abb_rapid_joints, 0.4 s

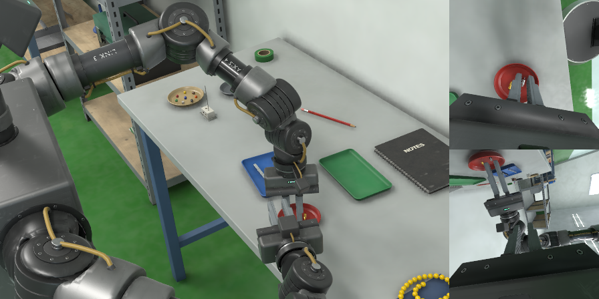R joints 74 46 -115 115 25 9 -115, 488 -47 164, 26 97 0, -97 26 0, 15. L joints 100 2 -128 78 -49 21 55, 567 51 28, -5 -11 -99, -91 42 0, 13. Torso joints 695. Camera 97 -921 977, 27 78 -57, 91 -40 -11
T_ROB_R: MoveAbsJ [73.8,45.7,-115.0,115.3,25.3,8.5,-115.5], vmax, fine, tool0;
T_ROB_R: g_MoveTo 15.4;
T_ROB_L: MoveAbsJ [100.0,2.0,-127.7,77.9,-49.1,21.3,55.1], vmax, fine, tool0;
T_ROB_L: g_MoveTo 12.5;
Set_torso [694.6];

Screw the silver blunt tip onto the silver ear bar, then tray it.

T_ROB_R: MoveAbsJ [74.5,45.5,-116.1,115.4,26.1,8.4,-115.2], vmax, fine, tool0;
T_ROB_L: MoveAbsJ [97.7,2.6,-125.3,76.8,-51.6,19.3,53.0], vmax, fine, tool0;
